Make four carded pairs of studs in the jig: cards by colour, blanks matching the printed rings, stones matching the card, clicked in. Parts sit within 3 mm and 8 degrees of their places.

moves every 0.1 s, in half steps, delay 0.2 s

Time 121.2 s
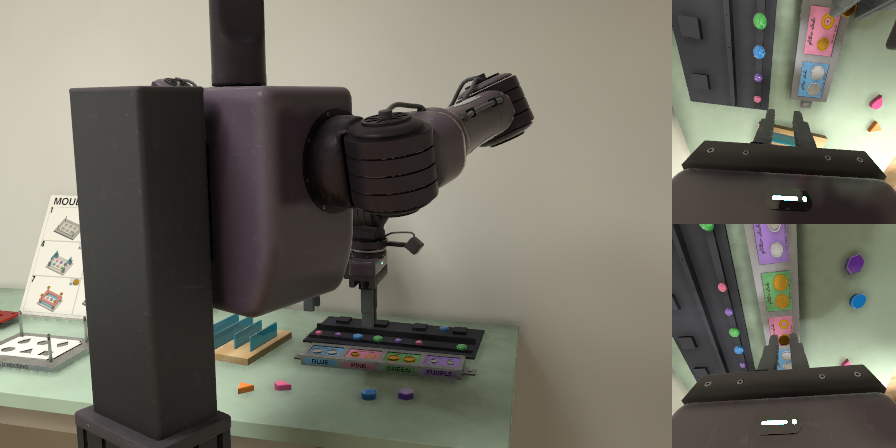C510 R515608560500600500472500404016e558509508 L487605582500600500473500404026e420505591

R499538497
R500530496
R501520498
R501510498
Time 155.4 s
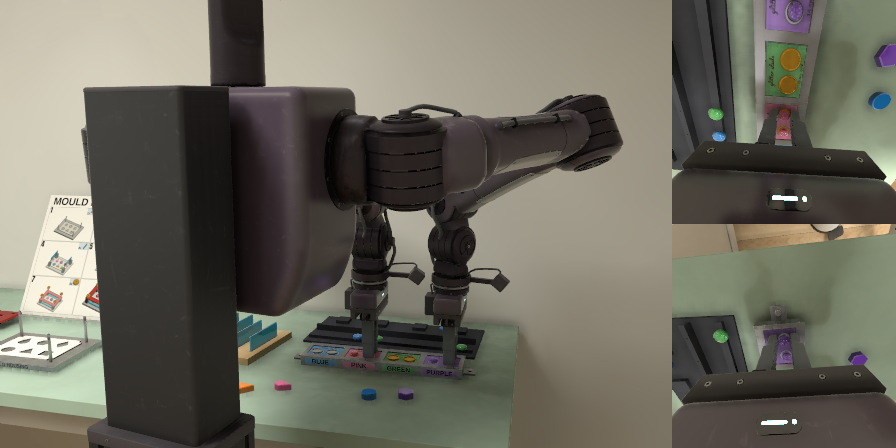C510 R550621550500600500472500404019e585515495 L515621560500600500472500404018e451517575

R498488499 L499488497
hold
R498498499
hold
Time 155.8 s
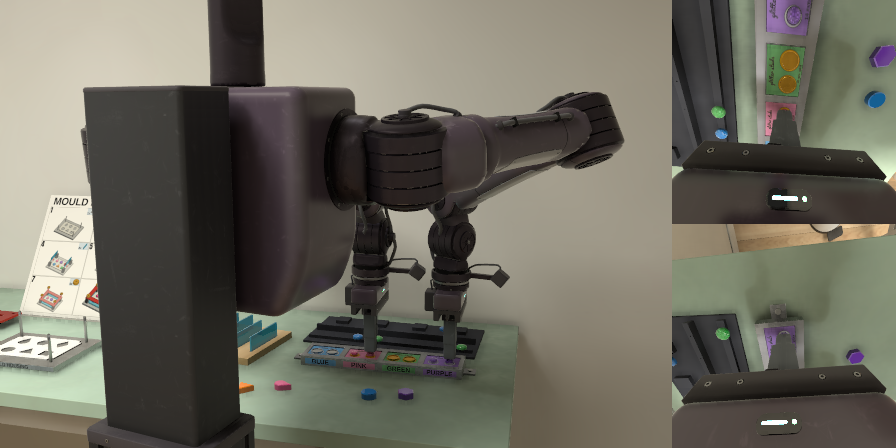C510 R550619549500600500472500404000e585514495 L515619559500600500472500404000e451516575

R498502499 L496504498
R496508498 L496508498
R496514498 L496512498
R498518499e496504509 L498518499e505506498
R499524497 L497522501
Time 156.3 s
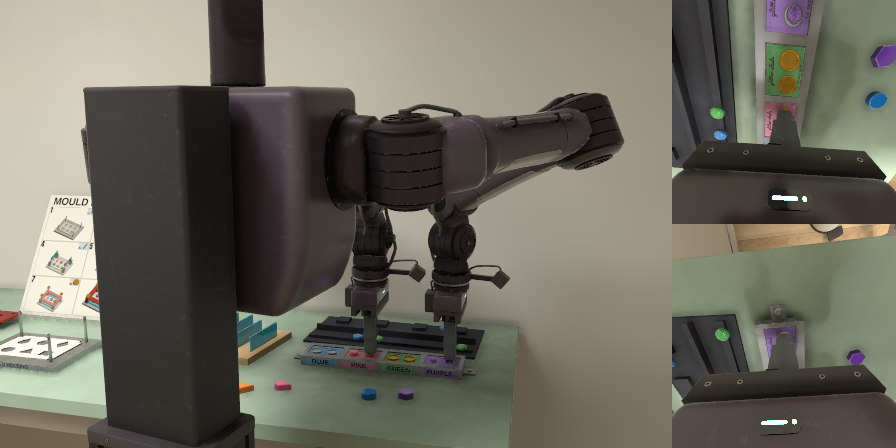C510 R550620549500600500472500404000e585515495 L515620559500600500472500404000e451516575

R499526497 L497528501
R499528497
hold
hold
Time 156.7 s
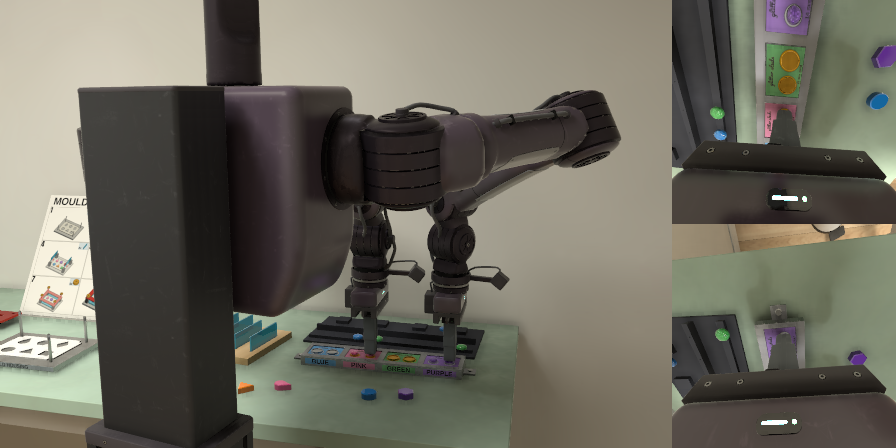C510 R550620550500600501472501404000e585514496 L515620559500600501472501404000e452516574

R497514497 L498514499
R497502497 L498500499
R497492497 L498490499
R497480497500500500529 L496480498501500498529
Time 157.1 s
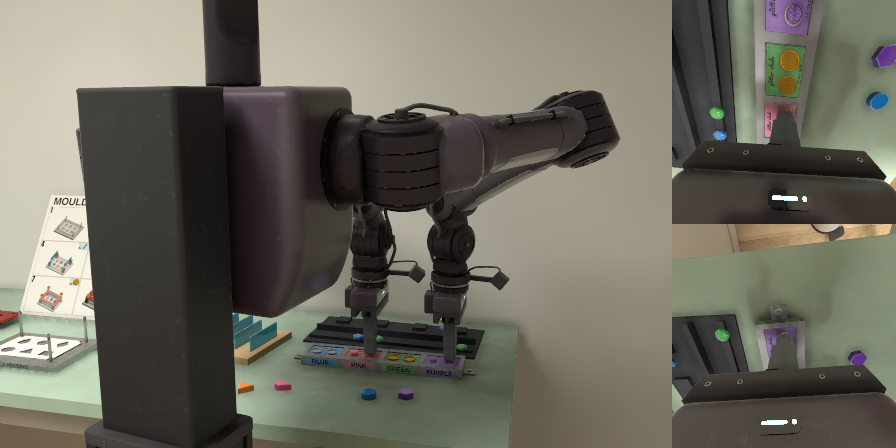C510 R550620550500600500472500404000e585514495 L515620559500600500472500404000e451516575

R497462497 L495464496
R496452500 L495452502
R504450515500502500500 L493450521500502500500
R513454532 L490454544
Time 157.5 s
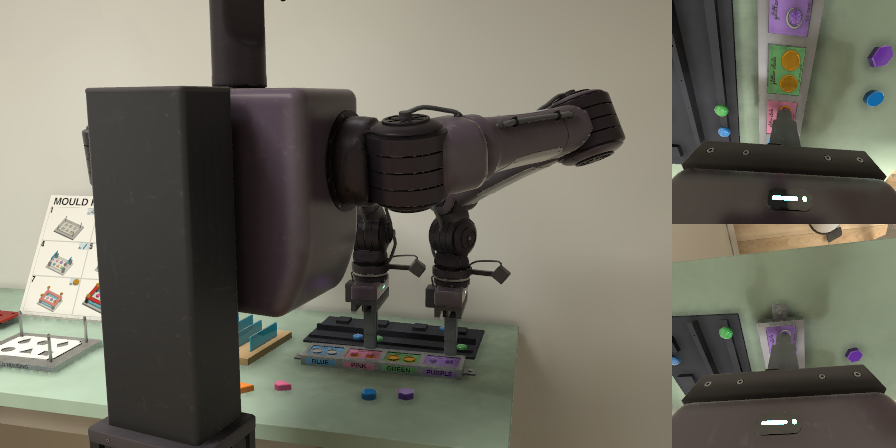C510 R550614550500600500472500404000e586511494 L515614560500600500472500404008e449512575

R519464552500504500500e483480525 L487464566500502500500e479472504
R525476563 L482476582500504500500e479478504
R527486564501504498500 L483488586500504500500e483490504
R525496559501504498500 L483496580500504500500
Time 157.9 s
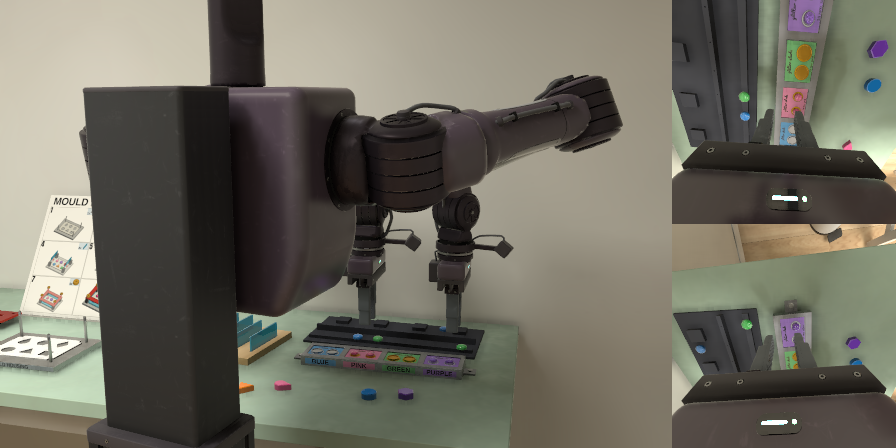C510 R554606558499600500470500405029e583507498 L513605571500600500470500404029e444506576

R519498543 L487498560500504500500
R510498526500502500500 L491498535
R504498511 L494498513
hold
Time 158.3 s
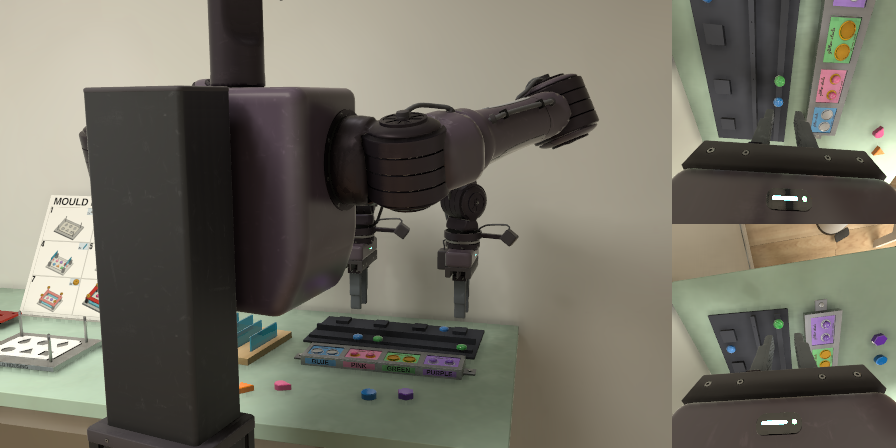C510 R559605569500600500468500405029e579508503 L510605586500600500468500405029e442506577

hold
L498500499
hold
R498500499
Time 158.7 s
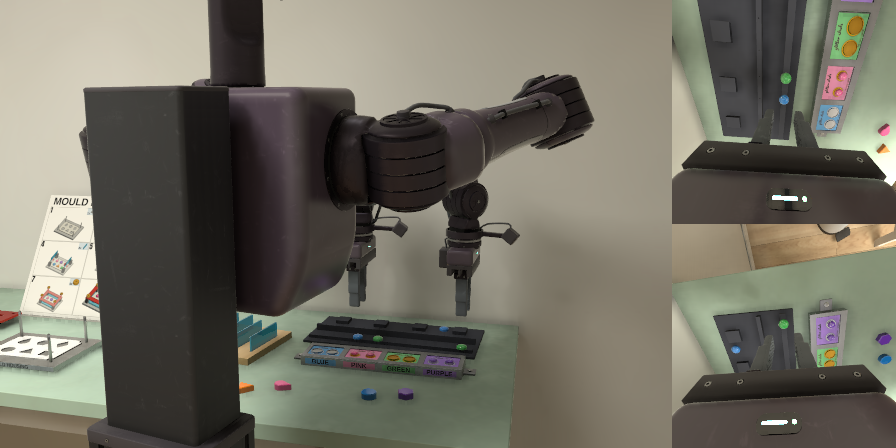C510 R560605571500600500467500405029e578508504 L510604588500600500468500405029e442506577

hold
hold
R496510498 L497510497
R498524499 L497522497
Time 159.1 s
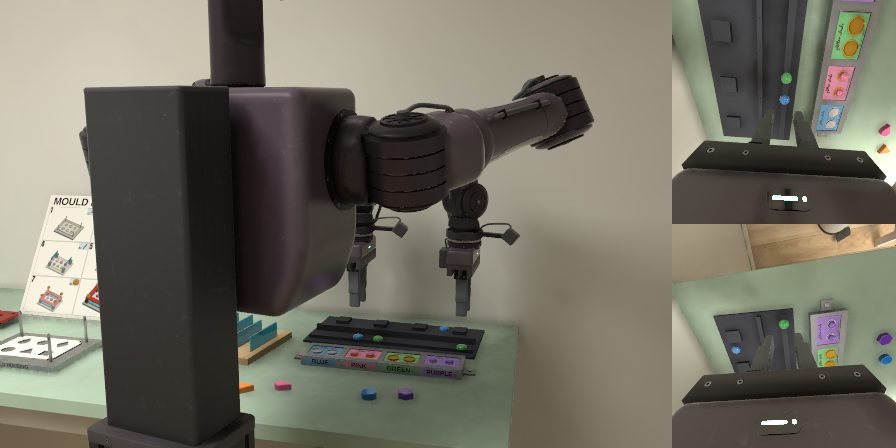C510 R560605571500600500467500405029e578508504 L510605588500600500468500405029e442506577

R499538497 L498538499
R498548499 L498548499
R498552499 L498552499
R499548497 L496550498
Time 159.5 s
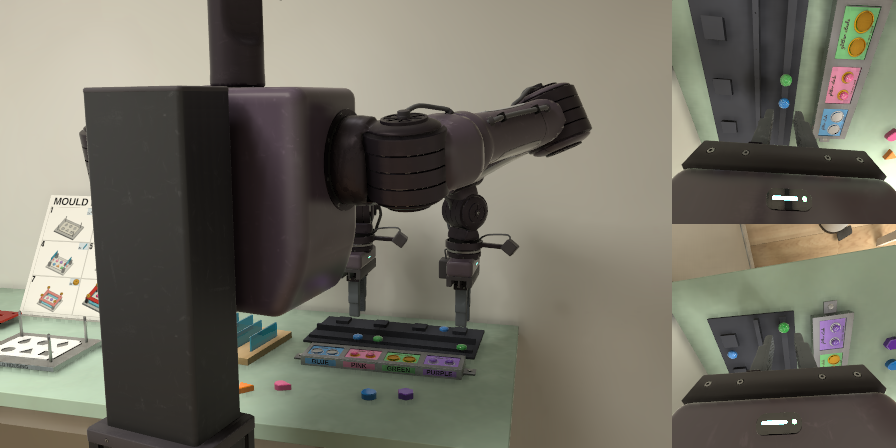C510 R560613571500600500467500405029e578512506 L510613588500600500468500405029e443511577

R497540497 L496540498
R496528498e490510513 L497526497
R498512499e494504508 L499512497
L498504499
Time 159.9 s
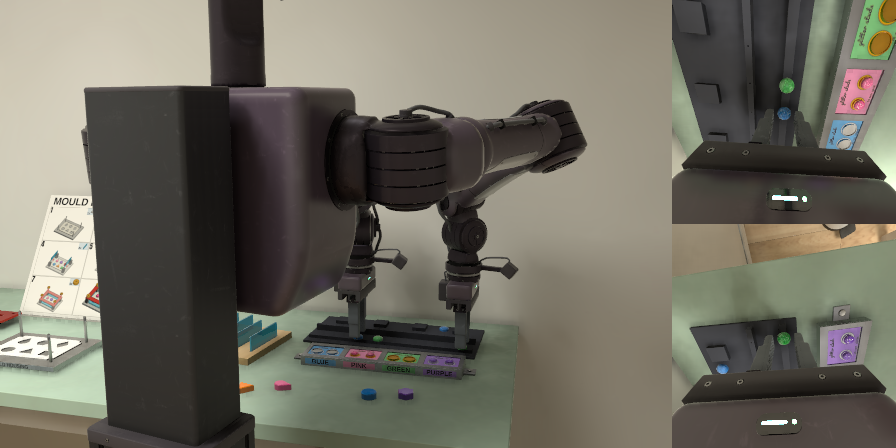C510 R560622571500600500467500405029e576517508 L510622588500600500468500405029e445516577

hold
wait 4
R497498497500498500487 L496498498500500500487
hold
hold
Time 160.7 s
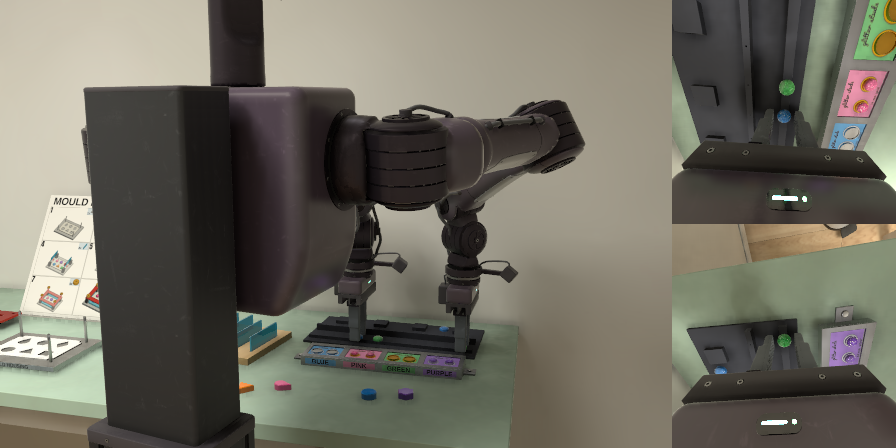C510 R560623571500600500468500405029e577517508 L510622588500600500468500405029e445517577

hold
hold
R498498499
R498496499 L499496497
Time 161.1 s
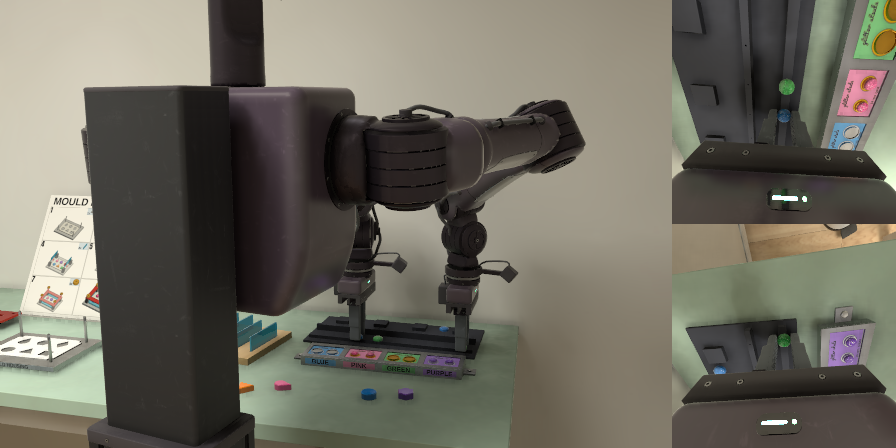C510 R560622571500600500468500405019e577517508 L510622588500600500468500405019e445517577

R499484497 L499484497
R499468497 L499468497e501480498
R496448498 L497450497e496468498
R492432494 L494434493e487460499
R476426485 L481426483500498500500
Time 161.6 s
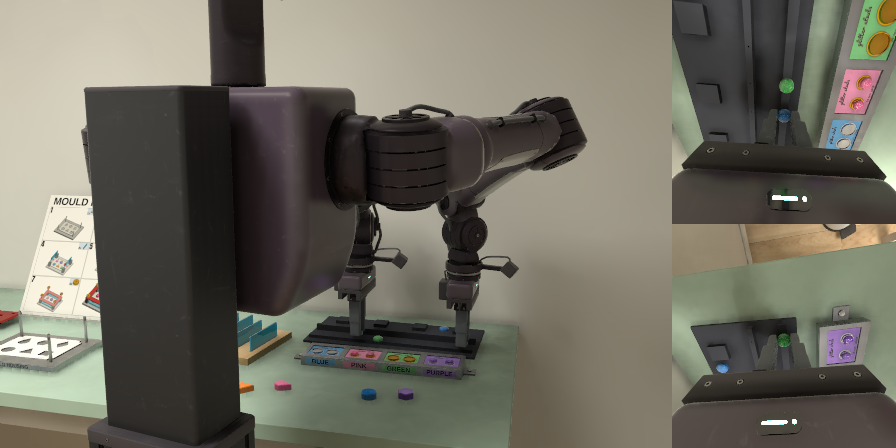C510 R560618571500600500468500405019e577513506 L510618588500600500468500405019e444512577

R457430473 L466430468
R433444458500496500500 L450444448500498500500
R419462450e501480492 L438462436500496500500
R415480448500496500500e495488502 L436480436500496500500
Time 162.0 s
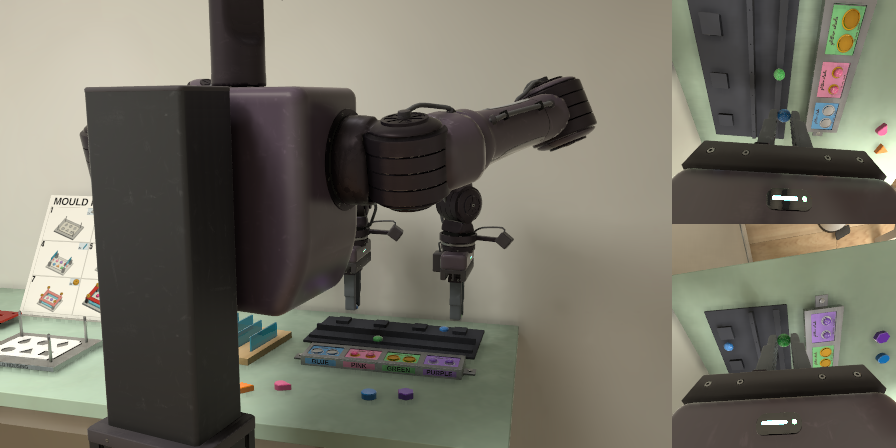C510 R553603567500600500468500405019e579506502 L505602583500600500469500405019e434503578

R420494453500496500500e490486509 L441494440500496500500
R441502464e486482512 L457500453
R465500476e487486510 L473500471499498502500
R483500488 L488500486
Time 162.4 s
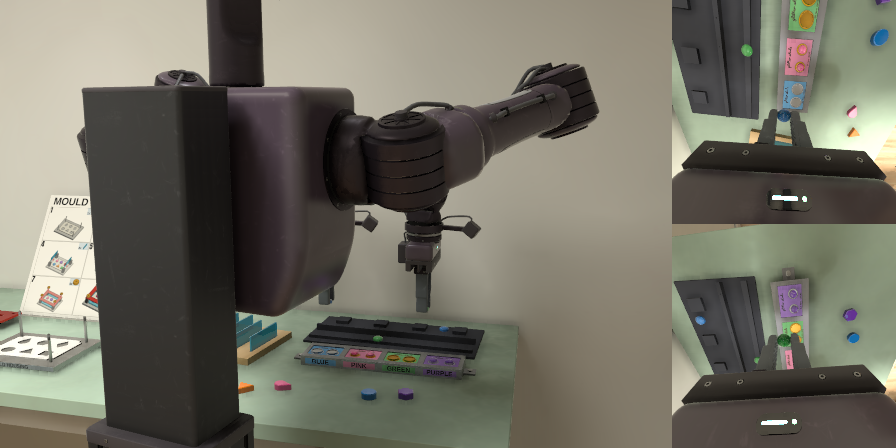C510 R535599556500600501472501404019e578502502 L492599569501600501471501404019e423502579

L498500495
hold
R499498497500498500500
hold
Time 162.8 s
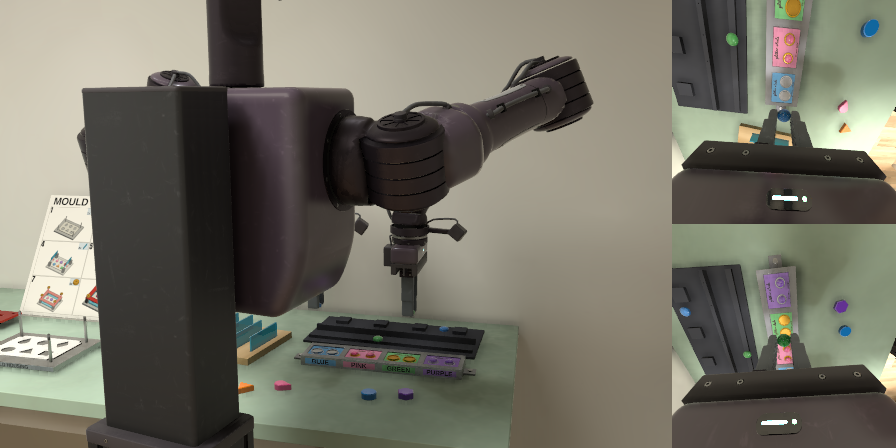C510 R532599554500600500471500404019e577502503 L490599567500600500472500404019e423502579

hold
hold
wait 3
R499508497 L499508497
R499518497 L499518497
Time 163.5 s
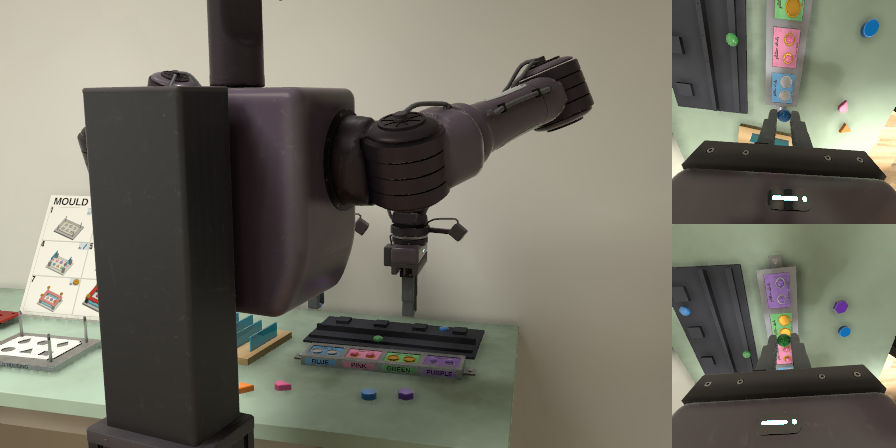C510 R532599554500600500472500404019e577501503 L490599567500600500472500404019e423502579

R498530499 L498530499
R498540499 L498542499
R498548499 L497550497
R499552497 L499550497
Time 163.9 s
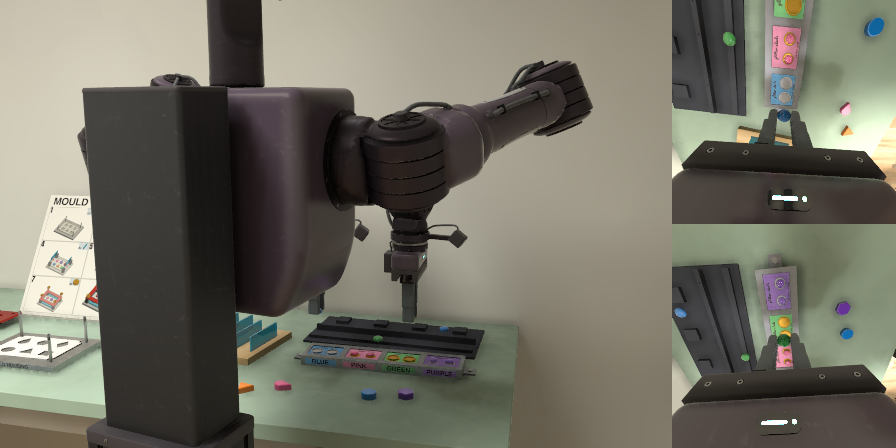C510 R532604554500600500472500404019e577505504 L490604567500600500472500404019e424506580

R501548498 L498548499
R499542497 L499542497
R498532499 L499532497e515514500
R499520497 L496522498
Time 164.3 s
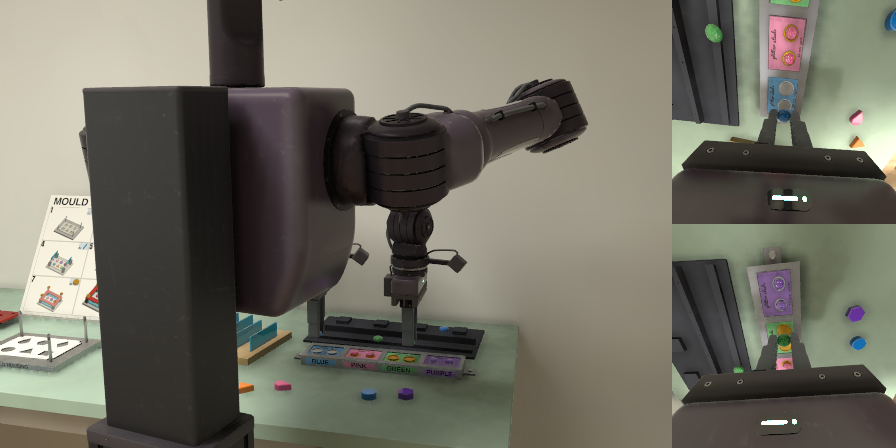C510 R533616554500600500472500404019e577511507 L489616567499600500472500404019e426512581

R499508497 L498510499
R499502497
hold
hold
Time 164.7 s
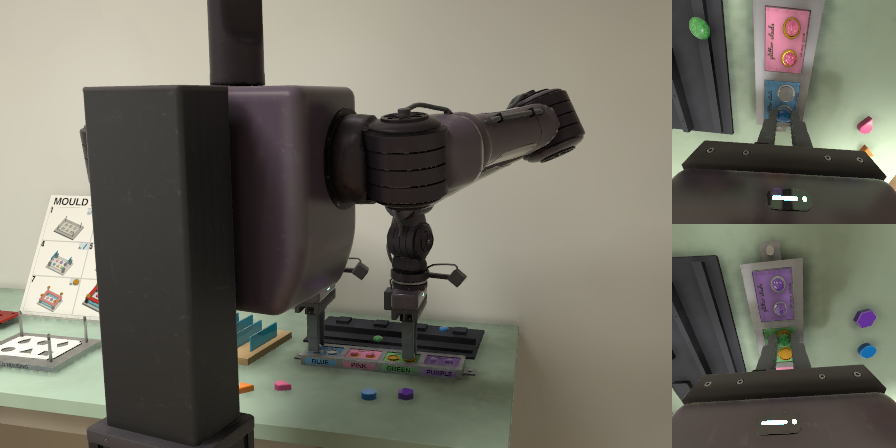C510 R532620554500600500472500404019e576513507 L489620567500600500472500404019e427513581

hold
L499498497
L502498496
R501496498
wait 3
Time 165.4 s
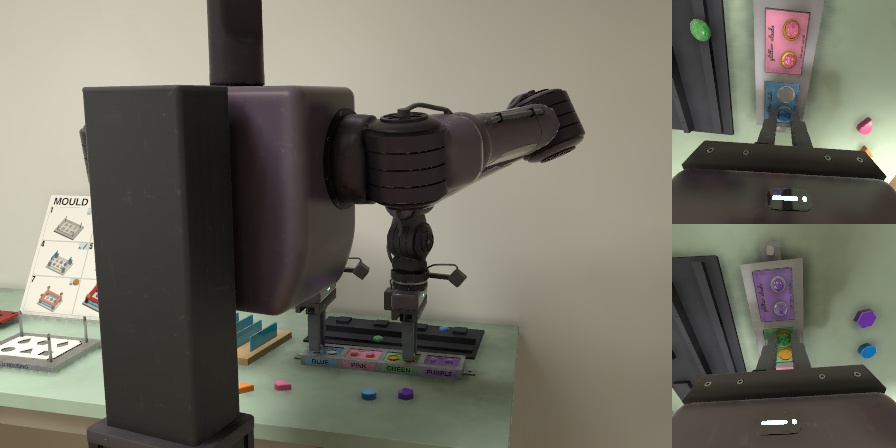C510 R533619554500600500472500404019e576513507 L490620566500600500472500404019e428513581

R498502499 L498502499
R496506498 L498504499
L499504497
R499502497500502500506 L499502497500500500506
hold
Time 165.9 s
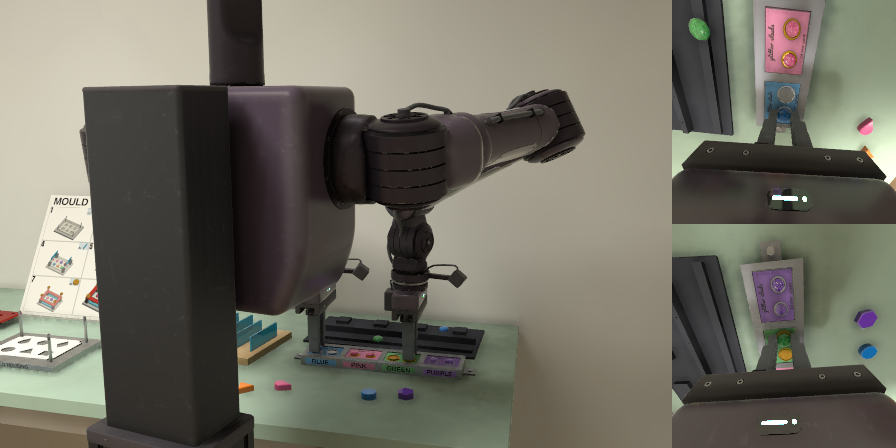C510 R532620554500600500472500404019e576513507 L490620567500600500472500404019e428514581

R500500500500500500500
hold
hold
hold
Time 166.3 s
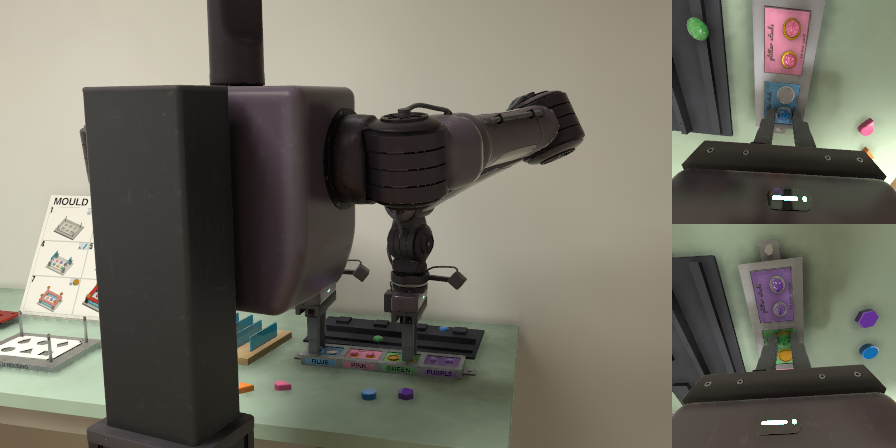C510 R533621554500600500472500404019e576514508 L490621566500600500472500404025e428514581

R499498497
R499490497 L499490497
R499482497500500500475 L499482497500500500475
R499486497
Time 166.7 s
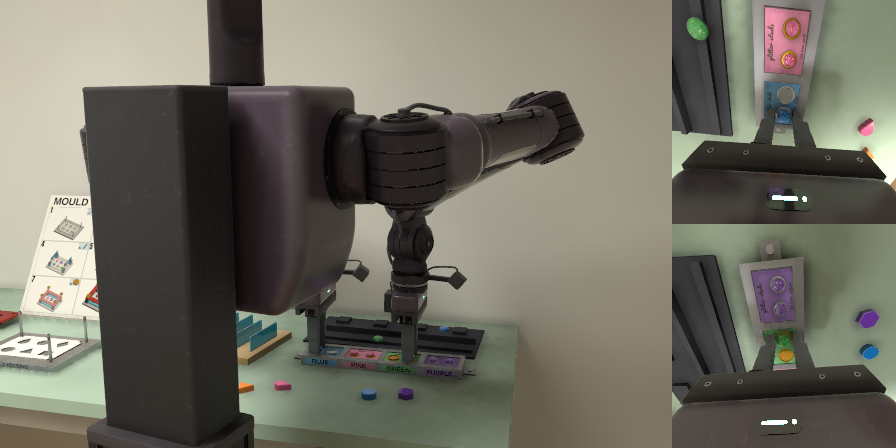C510 R533621554500600500472500404025e576514508 L490621566499600500472500404025e428514581

L498494499
L500498500
R498498499
hold
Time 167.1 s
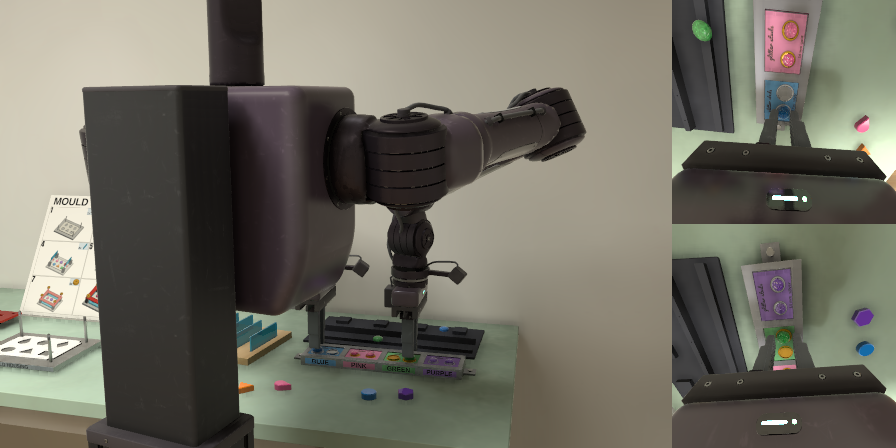C510 R533618554500600500472500404025e577513507 L490618566499600500472500404002e427513581

hold
hold
hold
hold
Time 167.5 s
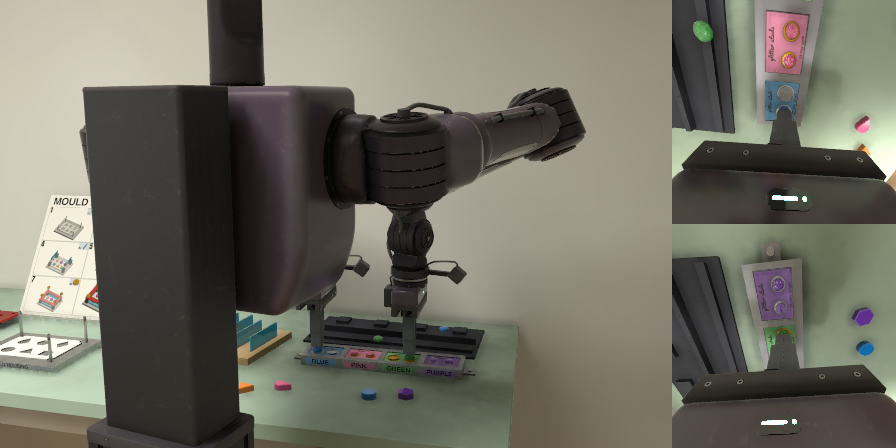C510 R532618554500600500472500404000e577512507 L490618566499600500472500404000e428513581

hold
R499504497 L498504499
R499510497e492500508 L498508499
R498514499e492500509 L499512497
R500518500e495512507 L499518497
R500524500 L499524497
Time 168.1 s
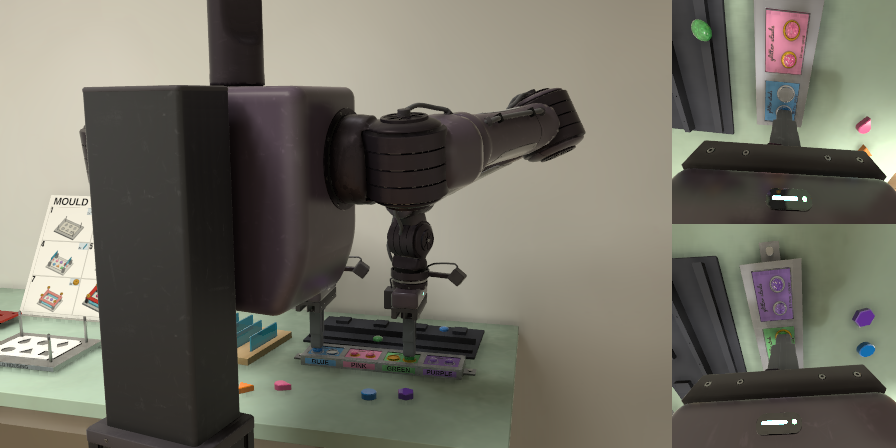C510 R532619554500600500472500404000e576512508 L490619567500600500472500404000e428513581

R500528500 L499528497
hold
R500528500
hold
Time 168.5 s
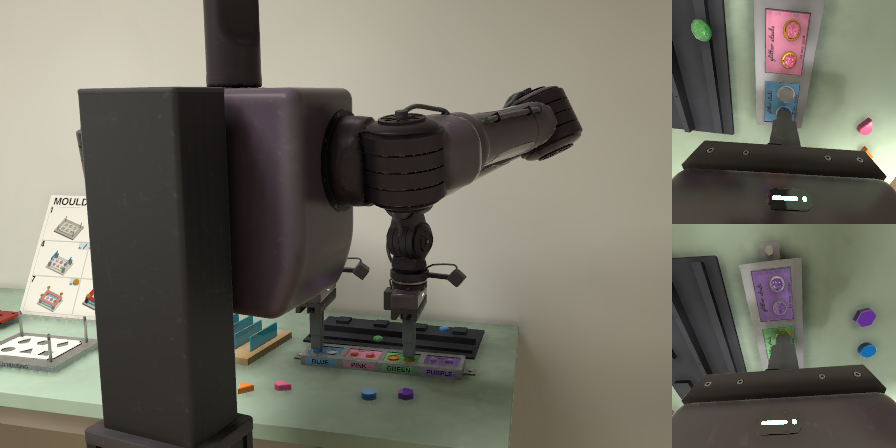C510 R532620554500600501472501404000e576513508 L490620566500600501472501404000e428514581

hold
R500514500 L499514497
R500502500 L499502497
R500492500 L499490497
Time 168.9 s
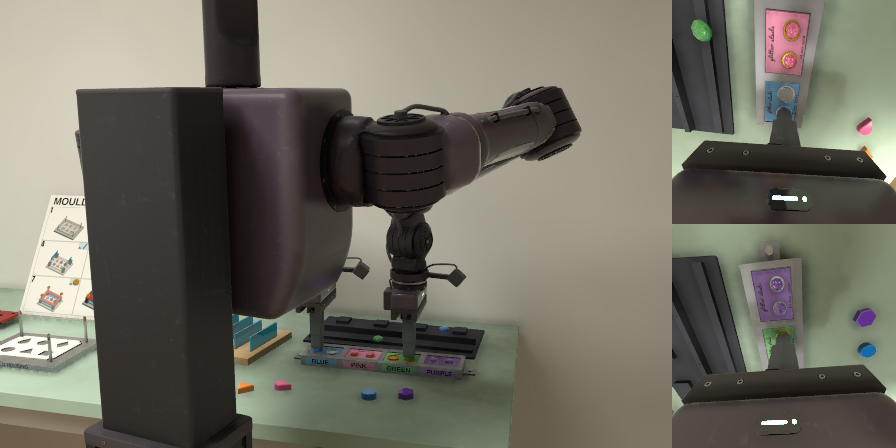C510 R532620554500600500472501404000e576513508 L490620566500600501472501404000e428514581

R499480497500500500529 L497480497501500498529
R497464497 L498464495e494476498
R499452502 L502454496e497470497
R508452521 L512452503
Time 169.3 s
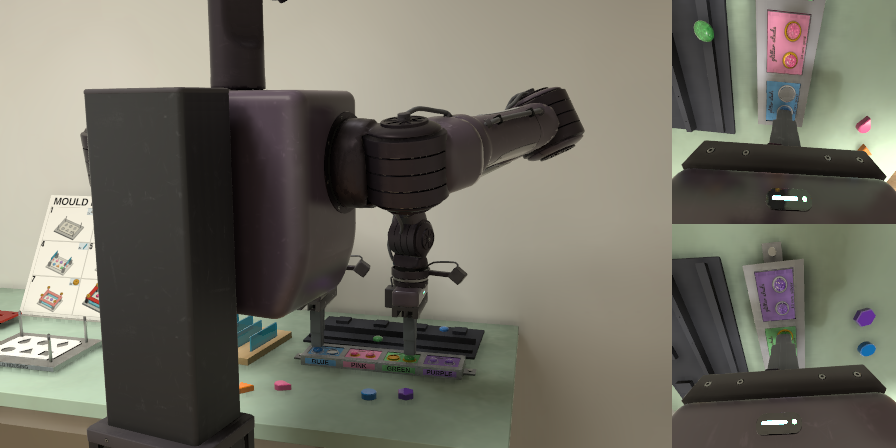C510 R533617555500600499472499404000e576510507 L490617567500600500472500404000e426511581

R516456548500498500500 L526456511499498502500
R525466578 L541466520
R534476597500498500500e456490542 L551478524500498500500
R536488603500496500500 L554488525501496498500
